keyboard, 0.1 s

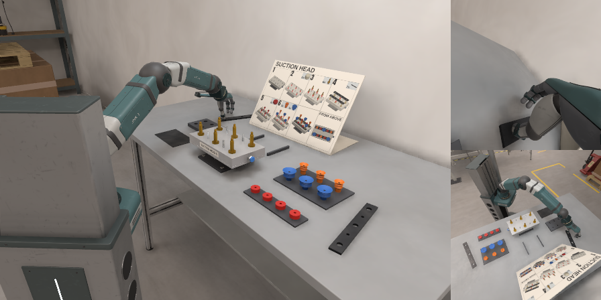R 4 490 1428, 10 98 19, 45 -22 86, 44, tips 14 17 124, 24 76 125, 6 76 125. Base. Camera 511, 0 43 90, 100 1 0

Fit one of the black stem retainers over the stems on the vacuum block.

> a9 w3 q1 z2
